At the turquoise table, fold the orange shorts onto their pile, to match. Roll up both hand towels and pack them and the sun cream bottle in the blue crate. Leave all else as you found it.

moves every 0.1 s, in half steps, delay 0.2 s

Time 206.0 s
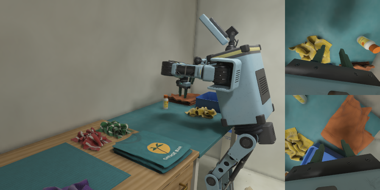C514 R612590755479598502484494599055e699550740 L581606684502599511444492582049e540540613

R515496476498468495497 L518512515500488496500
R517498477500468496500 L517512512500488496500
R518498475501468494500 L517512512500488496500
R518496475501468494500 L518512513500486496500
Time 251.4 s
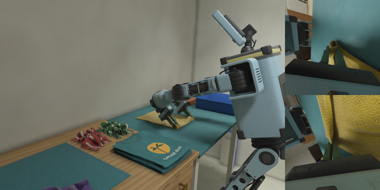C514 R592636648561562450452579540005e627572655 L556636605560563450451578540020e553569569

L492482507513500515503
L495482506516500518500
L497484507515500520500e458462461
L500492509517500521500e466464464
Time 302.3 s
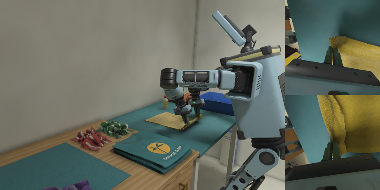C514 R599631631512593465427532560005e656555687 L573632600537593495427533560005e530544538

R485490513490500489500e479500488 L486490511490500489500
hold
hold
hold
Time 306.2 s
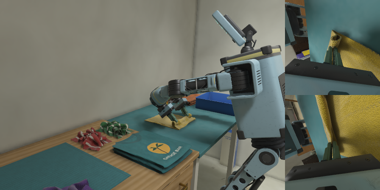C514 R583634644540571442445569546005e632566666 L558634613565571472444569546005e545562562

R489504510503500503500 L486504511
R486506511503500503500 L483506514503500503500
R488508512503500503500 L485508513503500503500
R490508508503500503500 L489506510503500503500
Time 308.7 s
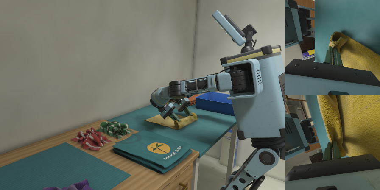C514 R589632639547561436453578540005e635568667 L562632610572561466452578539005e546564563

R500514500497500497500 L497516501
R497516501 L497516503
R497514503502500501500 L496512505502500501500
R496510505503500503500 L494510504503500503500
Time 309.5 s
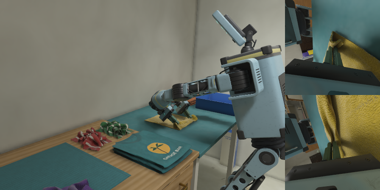C514 R588636640547561436453579540005e632571663 L561637611572560466452579539005e552569568

hold
hold
hold
R501484498 L503486497
R504470495 L507472494
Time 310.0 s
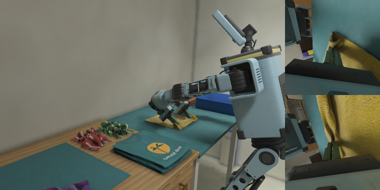C514 R588637640547561436453579540005e632571663 L560637611572560466452579539005e553569569

R507466494 L508466493
R510474492 L511470490500500500500
R511478490498500499500 L514476489e473474477
R514480489497500497500 L515480487497500497500
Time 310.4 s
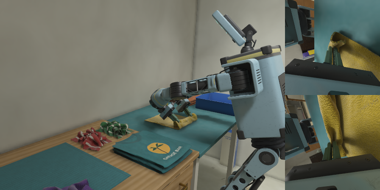C514 R589632639547561436453578540005e635568667 L561633611572561466452579539005e547565564

R517482486495500496500 L518484484
R517486486495500496500 L518486484497500497500
R514490489497500497500 L515488487497500497500
R510494492497500497500 L511494490496500494500
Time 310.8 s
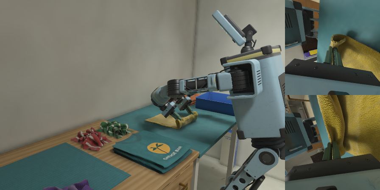C514 R593627636548559435454580539005e639566672 L565628607573559466453580538005e541560558

R503502497 L503502497
R497510501 L497510501
R493518506 L492518507
R490522508 L490522508
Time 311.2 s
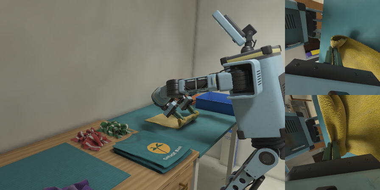C514 R594626635548557434455581538005e640567673 L567627606574557465455582537005e541561557

R492516507 L493516506
hold
hold
hold
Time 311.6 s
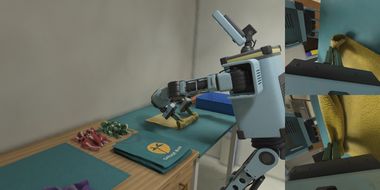C514 R592630636549557434456581537005e637569670 L565631607575556465455582537005e544564560

hold
R492504507502500501500 L492504507501500503500
R485508513503500503500 L486508511503500503500
R483508514505500504500 L485510513505500504500
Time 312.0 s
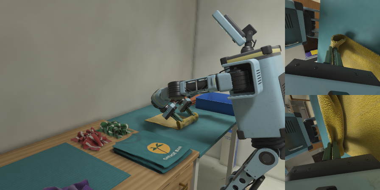C514 R592630637549557434455581538005e637569670 L565631607574557465455581537005e544564560

R483510514505500504500 L483510514505500504500
R480510515506500507500 L482510516506500507500
R482512516506500507500 L483512514507500510500
R481512518507500508500 L483510514507500510500
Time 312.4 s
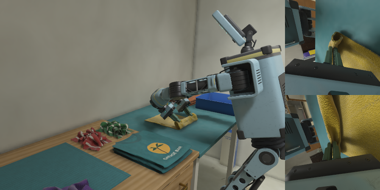C514 R588632640546562436452578541005e634569666 L561633611572561467452578540005e547565564

R483512514507498508500 L484510515507500508500
R485510513506498507500 L486512511506500507500
R486510511504500506500 L489512510505500504500
R489510510505500504500 L490510508505500504500
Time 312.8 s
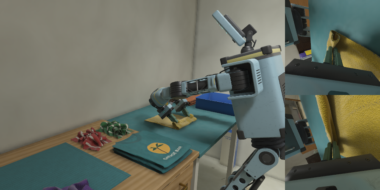C514 R584635643543567439448573544005e631568663 L558635613568567470447573543005e549565566

R492510507505500504500 L492508507
R494506504 L494504504503500503500
hold
hold
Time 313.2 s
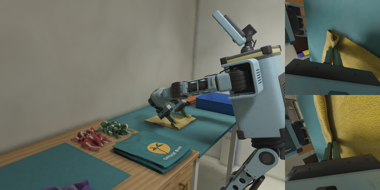C514 R583636645541569441446571545005e630568661 L556637615566569471446571545005e550566567

L500502500
hold
R500500500500500500510 L500500500500500500510
R500498500500500500506 L500498500500500500506
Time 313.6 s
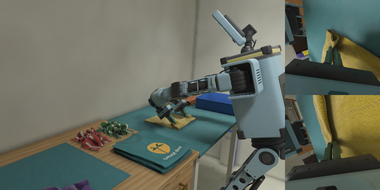C514 R582637645541570441446571545005e629569661 L556637615566570472445570545006e550566567

R497498501500500500512 L497498501500500500515
R497496503 L497496503
R496492505500500500508 L496494505500500500510
R489484510503500503500 L489486510501500503500
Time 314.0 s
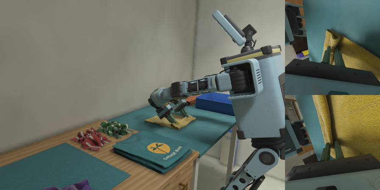C514 R582636645541569441446571545022e629568660 L556637615566570472445570545021e550566567

R480478515504500506500 L482478516504500506500
R478474519506500507500 L478472519506500507500
R479474517506500507506 L479474517506500507506
R486482511510500511500 L487482509508500510500e473464483
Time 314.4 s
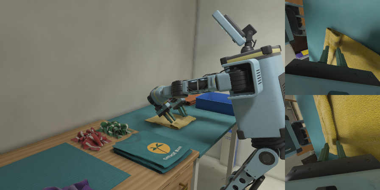C514 R579633648539572442444568547024e628566660 L553633617564572473443568546024e551564569

R497490503513500515500e537468559 L497488503512500517500
R502492501516500518504 L501492498515500520505
R506492496519500522500 L504492495520500523500
R508492493521500525504 L508492493522500523504
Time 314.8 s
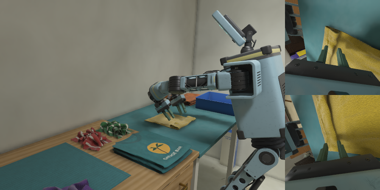C514 R577629649532579449438559552034e631561666 L551630619557580478437559551034e545557565

R510490492521500525500 L510490492521500525500
R511492490521500525504 L513492491520500524504
R514496489521500525500 L513494491521500525500e478454457
R514496489521500525504 L512496488521500525504
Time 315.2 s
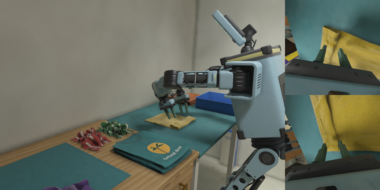C514 R578627648516591462429538559042e641554678 L552628618541591492428538559043e536547553

R514498489521500525500 L512498488521500525500
R514500489520498524500 L512500488520500524500
R511500490518498524500 L512500492520500524500
R511502490519500522504 L513502491518500524503
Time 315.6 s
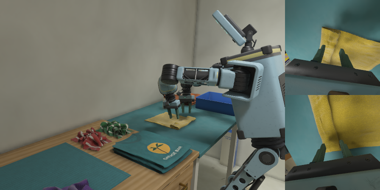C514 R581626646498597477424513564046e650548685 L555627616523597507424514563047e532539544

R513504491519500522500 L512504488519500522500e496484485
R514506489520500523500 L509506489519500522500e495498482
R514508489520500523500 L511508490518498524500e495504487
R514506489519500522503 L514508489518498524503e497506492
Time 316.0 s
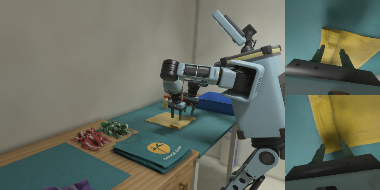C514 R584627643482598490423492563050e654544688 L557628614506598521423491563050e531533541

R518510489519500522500 L514510489518500524500
R517510488520500523500 L513508491520500523500
R517514486520500523500 L515512487520500523500
R515512487515500520500 L512510488516500518500
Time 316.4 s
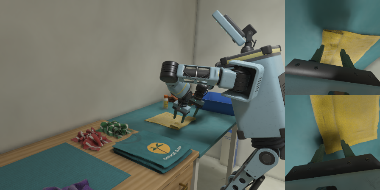C514 R588629640463593506427468560053e657546689 L561630611488593535427468560053e530536538

R506504492508500512500 L506506496508500510500
hold
L499500502
hold
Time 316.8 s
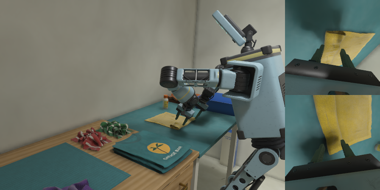C514 R590630638455588512431457558053e658551689 L563631610480588542430457557053e530541537

R500506500499500497500 L501504498498500499500
R499514502493500490500 L503514497493500492500
R499522502489500486495e492492498 L504522495489500486496
R499522502487500485500 L503522497488500483500
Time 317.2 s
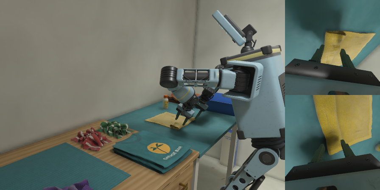C514 R590632638457590510429460558053e657551689 L563632609482590540429460558053e530541537

R501522498487500485500 L503522497489500486500
R500520500490500489500 L503520499492500490500
R500520500493500492500 L503520499492500490500
R502516501493500492500 L501516498493500490500
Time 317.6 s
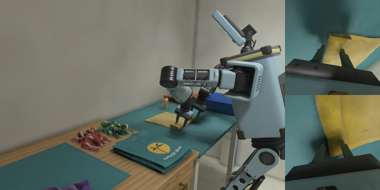C514 R590636638466594503426471561048e656550688 L563637609490594533426471561049e530541538

R500510500494500493491 L499510502494500493490
R497506503499500497500 L497506503498500499500
R497502503501500503491 L496502505503500503489
R496500505503500503500 L494500504503500503500
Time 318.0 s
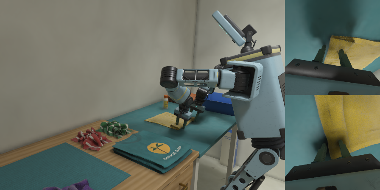C514 R590639639471596499425478562039e656551688 L564640609496596529424478562038e530542540

R496500505505500504491 L494500504503500503490
R493500506 L493500506503500503500
R497502503502500501493 L497500503501500503494
R494500504501500503500 L496500505501500503500
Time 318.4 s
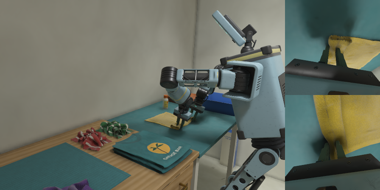C514 R589639640468595501426474562022e655551688 L562640610493595531425474561022e530542540

R496500505501500503492 L497500503502500501492
R497500503500500500500 L497500503
R498500504499500497495 L497500501499500497500
R497500503497500497495 L497500503497500497500
